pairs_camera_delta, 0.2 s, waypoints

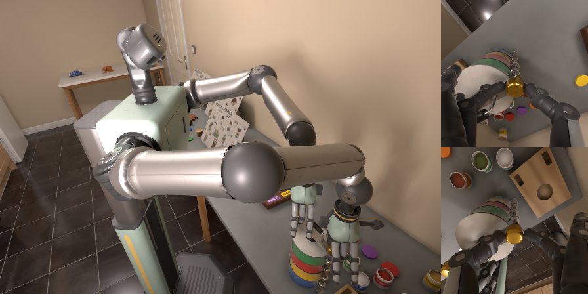R 326 293 685, 6 83 55, -6 56 -83, 28, tips 0 -24 145, 23 89 140, 0 22 146, -23 90 139. L 265 226 798, 7 84 54, 20 -54 81, 27, tips 0 24 145, 23 -81 143, 0 -21 146, -23 -83 143. Base. Camera 1665, -7 -83 -55

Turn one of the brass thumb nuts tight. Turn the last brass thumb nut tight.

R: position x=+0 y=+1 z=+0 rotation rx=+0.0 ry=+0.0 rz=-0.1 grip=+1 thumb thumb_x=+0 thumb_y=+1 thumb_z=+0 index index_x=+0 index_y=+8 index_z=-6 middle middle_x=+0 middle_y=+0 middle_z=+0 ring ring_x=+0 ring_y=+6 ring_z=-5 | L: position x=+0 y=+0 z=+0 thumb thumb_x=+0 thumb_y=+0 thumb_z=+0 index index_x=+0 index_y=-5 index_z=-2 middle middle_x=+0 middle_y=+0 middle_z=+0 ring ring_x=+0 ring_y=-4 ring_z=-2 | base forward=+0 left=+0 turn_left=+0.0
